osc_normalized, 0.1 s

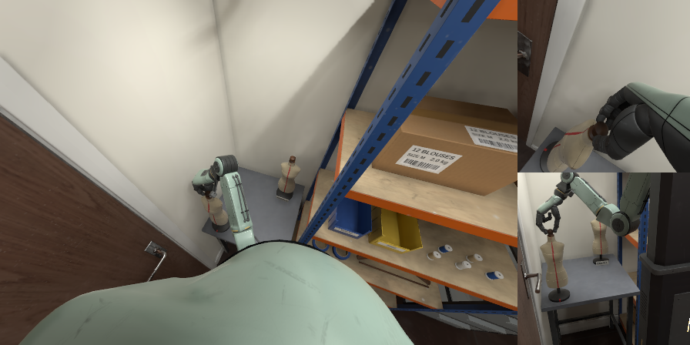R 406 399 383, 0 0 -100, -1 100 0, 22, tips 20 36 148, 31 78 150, 8 75 149, -13 49 72. Base. Head 21 52. Camera 100 27 1085, 57 22 -79, 36 -93 0

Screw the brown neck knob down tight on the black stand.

[0.000, -0.001, -0.025, 0.000, 0.000, 0.000, 0.88, -0.001, 0.012, -0.006, 0.000, 0.000, 0.000, -0.003, -0.010, -0.006, 0.000, 0.002, -0.012, 0.000, 0.000, 0.000, 0.000, 0.000]
